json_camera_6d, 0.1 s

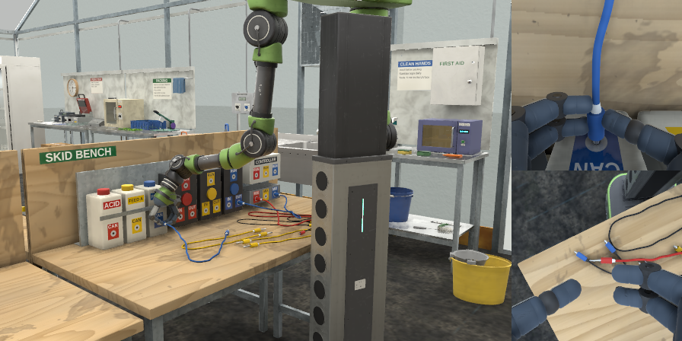R 427 8 2118, 12 99 -7, -88 7 -48, 27, tips 0 -23 130, 12 22 130, -12 22 130. L -350 211 1846, -8 97 23, -72 10 -69, 7, tips 0 12 127, 12 -11 130, -12 -13 131. Base. Camera 546, 0 -99 -16
{"right": {"position": [0.427, 0.008, 2.118], "rotation": [0.466, -0.116, -0.877, -0.877, 0.072, -0.476], "gripper": 0.027, "thumb": [0.000, -0.023, 0.130], "index": [0.012, 0.022, 0.130], "middle": [-0.012, 0.022, 0.130]}, "left": {"position": [-0.350, 0.211, 1.846], "rotation": [0.689, 0.216, -0.692, -0.721, 0.102, -0.686], "gripper": 0.007, "thumb": [0.000, 0.012, 0.127], "index": [0.012, -0.011, 0.130], "middle": [-0.012, -0.013, 0.131]}, "base": [0.000, 0.000, 0.000]}

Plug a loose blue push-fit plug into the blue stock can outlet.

{"right": {"position": [0.427, 0.008, 2.118], "rotation": [0.466, -0.118, -0.877, -0.877, 0.072, -0.476], "gripper": 0.027, "thumb": [0.000, -0.023, 0.129], "index": [0.012, 0.021, 0.130], "middle": [-0.012, 0.022, 0.130]}, "left": {"position": [-0.365, 0.206, 1.859], "rotation": [0.686, 0.226, -0.692, -0.723, 0.100, -0.684], "gripper": 0.000, "thumb": [0.000, -0.001, 0.118], "index": [0.012, 0.001, 0.123], "middle": [-0.012, 0.001, 0.123]}, "base": [0.000, 0.000, 0.000]}
